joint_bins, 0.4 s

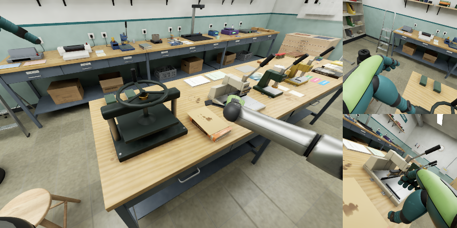R joints 82 18 -94 73 17 -61 91, 775 -57 149, 50 -1 -86, 85 -15 50, 68, tips 15 5 124, 21 88 126, 4 88 125, -12 89 122, -27 91 109. L joints 44 126 6 129 86 -94 128, 329 455 531, 73 8 -67, 2 -99 -10, 96, tips 15 12 123, 21 -106 124, 4 -106 125, -13 -107 122, -28 -104 102. Camera 131 29 583, 73 26 -63, 33 -94 0

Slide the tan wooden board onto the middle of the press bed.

112 100 121 68 112 155 130 180 128 128 128 128 128 128 128 128 128 128 128 128 128 128 128 128 128 128 128 128 128 128 255 128 128 128 128 128 128 128 128 128 128 128 128 128 128 128
